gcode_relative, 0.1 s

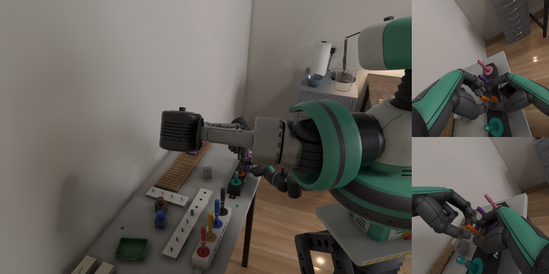R 456 201 73, 44 87 -21, 89 -45 1, 7, tips 16 36 124, 25 58 124, 7 58 124, -11 43 56, -22 42 51. L 457 203 109, -2 -1 -100, -96 29 2, 20, tips 15 -29 124, 24 -65 125, 6 -64 125, -10 -40 66, -22 -39 60. Base. Camera -469 573 840, 82 -20 -54, -24 -97 0

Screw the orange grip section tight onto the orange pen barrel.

T1 G91 G1 X0.0 Y0.0 Z0.0 A0.0 B0.0 C0.0 S0.0
T2 G91 G1 X0.2 Y-0.3 Z-0.5 A0.1 B0.0 C11.3 S19.9
